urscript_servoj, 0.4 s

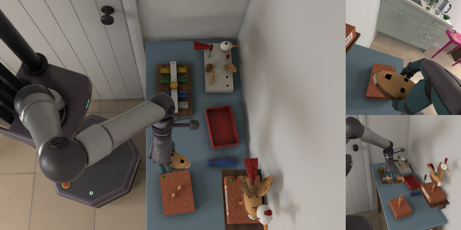R joints 32 52 64 113 95 -85 -20, 491 -1 1045, 18 2 -98, 8 -100 0, 50, tips 15 14 124, 24 79 126, 7 79 125, -10 43 56, -22 42 51. Torso joints 814. Base. Camera 569 -197 2178, -10 29 -95, 95 32 0
servoj([0.5628, 0.9044, 1.1088, 1.9788, 1.6545, -1.4759, -0.3458])
rq_move(122)
set_thumb([0.015, 0.014, 0.124])
set_index([0.024, 0.079, 0.126])
set_middle([0.007, 0.079, 0.125])
set_ring([-0.010, 0.043, 0.056])
set_little([-0.022, 0.042, 0.051])
set_torso([0.814])
set_base([0.000, 0.000, 0.0000])

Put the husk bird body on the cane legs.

servoj([0.5133, 0.9585, 1.0453, 1.7862, 1.8096, -1.5940, -0.2013])
rq_move(162)
set_thumb([0.018, 0.044, 0.118])
set_index([0.023, 0.063, 0.123])
set_middle([0.006, 0.063, 0.121])
set_ring([-0.011, 0.043, 0.055])
set_little([-0.021, 0.041, 0.051])
